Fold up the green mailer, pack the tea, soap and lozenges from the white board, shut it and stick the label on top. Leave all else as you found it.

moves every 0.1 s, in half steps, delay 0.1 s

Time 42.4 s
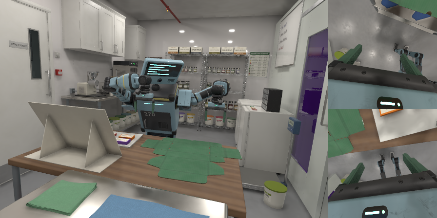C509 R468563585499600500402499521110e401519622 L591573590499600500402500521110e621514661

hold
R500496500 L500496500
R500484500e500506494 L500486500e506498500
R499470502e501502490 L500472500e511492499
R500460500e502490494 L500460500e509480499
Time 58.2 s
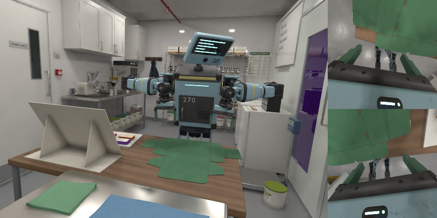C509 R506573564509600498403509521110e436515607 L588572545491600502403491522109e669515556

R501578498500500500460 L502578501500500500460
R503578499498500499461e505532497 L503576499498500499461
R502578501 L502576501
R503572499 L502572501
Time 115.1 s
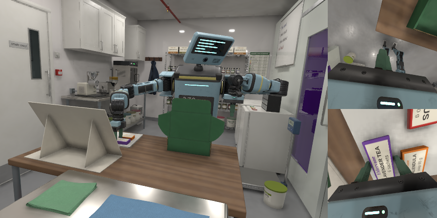C509 R435599535500600500519500598061e434530611 L606554550501600500402501522000e681510565

R500500500500500500495
hold
R500500500500500500495
hold
R500500500500500500495
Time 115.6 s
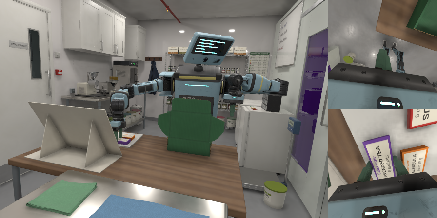C509 R435599535500600500519500598056e434530611 L606554550501600500402501522000e681510565

R500500500500500500504
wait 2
R500460500
R500420500
R500396500
R507398504
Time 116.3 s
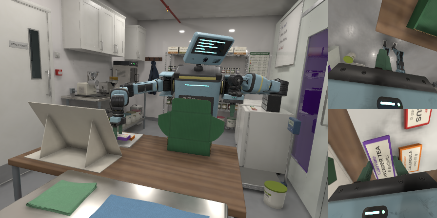C509 R435588535500600499519501598056e433524613 L606554550501600500402501522000e681510565

R523408505500492500500e494460504
R546430508500484500500
R574458511502474501500
R594484516502466501500
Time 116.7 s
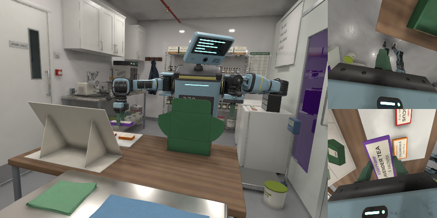C509 R442569537500600499511501599056e432518613 L606554550501600500402501522000e681510565

R602496516500462500500
R606500517500462500500e509498484
R608500518501462498500e514496477
R606500516501462498500
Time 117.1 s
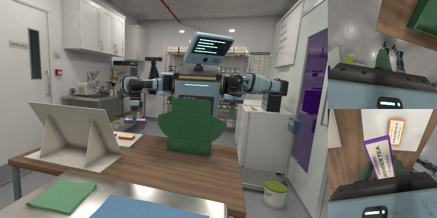C509 R465569540499600499483501598056e434518610 L606554550501600500402501522000e681510565

R606502509500460500500
R606502505500462500500
R604502498500462500500
R604504492500462500500e550498445
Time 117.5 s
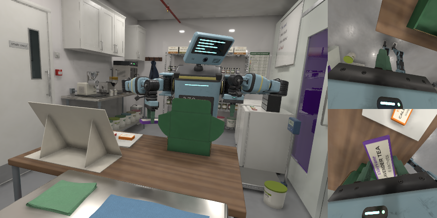C509 R488569542500600499455501589056e441519601 L606554550501600500402501522000e681510565

R604506485500462500500e557496441
R604506479500462500500e566500439
R602506472500462500500e574504442
R603506468500462500500e581502444
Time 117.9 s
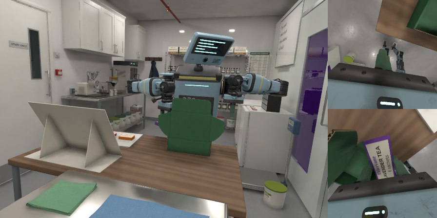C509 R511570538500600500431500572056e455519587 L606554551501600500402501522000e681510565

R602510466500462500500e586502450
R602508466500462500500e591502454
R602506466498462499500e595502459
R601508468498464499500e597502466
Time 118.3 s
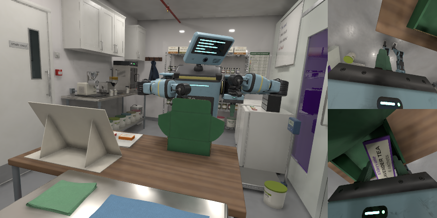C509 R533572531500600500413499549056e475520577 L606554550501600500402501522000e681510565

R597506468498466499500e597498475
R583508472500468500500e588500482
R548504482500482500500
R514502494498494499500
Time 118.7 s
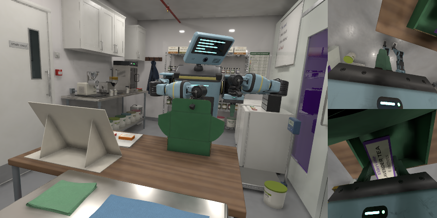C509 R553573524499600500403499526056e494520573 L606554550501600500402501522000e681510565

R498498499
hold
R500500500
hold
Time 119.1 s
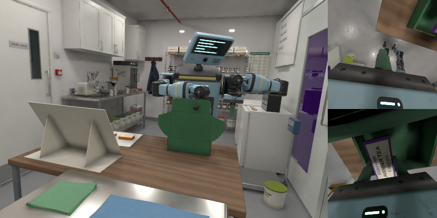C509 R553573524500600499403500525056e493520573 L606554551501600500402501522000e681510565

R501516496
R501546490500502500500
R502568488
R502578494
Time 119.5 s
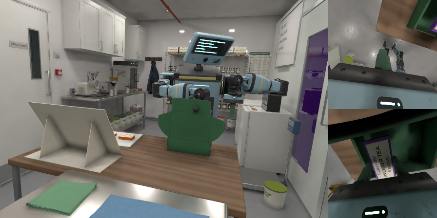C509 R553580523500600499403500526056e495524573 L606554551501600500402501522000e681510565

R501574498
R500564500e507528504
R500552500e507520504
R500544500e505520504
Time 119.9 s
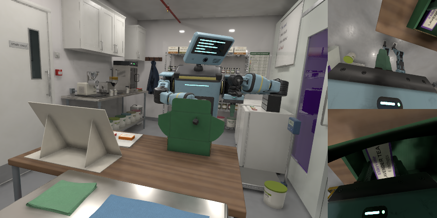C509 R553595522500600499403500526056e497531574 L606554550501600500402501522000e681510565

R500530500500500500512
hold
hold
R500500500
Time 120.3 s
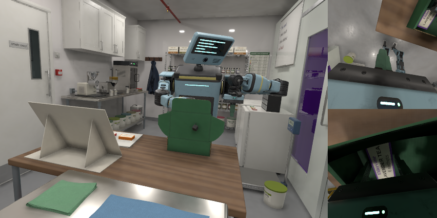C509 R553600522500600499403500526068e497533574 L606554550501600500402501522000e681510565

hold
hold
hold
R500460500
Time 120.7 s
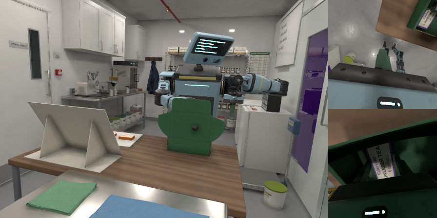C509 R553600522500600499403500526068e498533574 L606554550501600500402501522000e681510565

R500420500
R498398499
R496396505503500499540e485444495
R478402510500500500540e469444498
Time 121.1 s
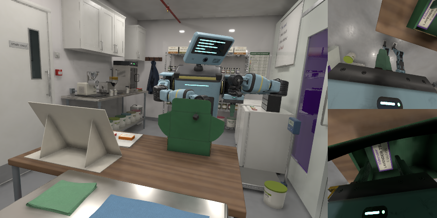C509 R553580522500600499403500526074e494523573 L606554551501600500402501522000e681510565

R453418516500500500536
R424450526
R403482532502498501500
R396498536e398500534
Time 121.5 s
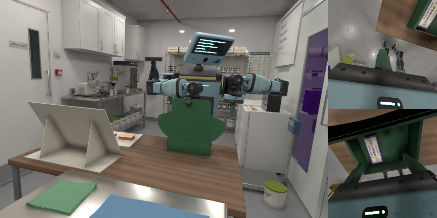C509 R538568528500600499403500526110e478518576 L606554550501600500402501522000e681510565

R396500536500498500500e400498541
R396500536500498500500e405500547
R396502536502498501500e412502551
R394504535502498501500e416502557
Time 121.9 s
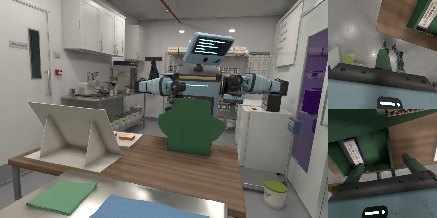C509 R515568536500600499403500524110e457518586 L606554551501600500402501522000e681510565

R393502533
R395504533502498501500
R395508531
R394508529500498500500
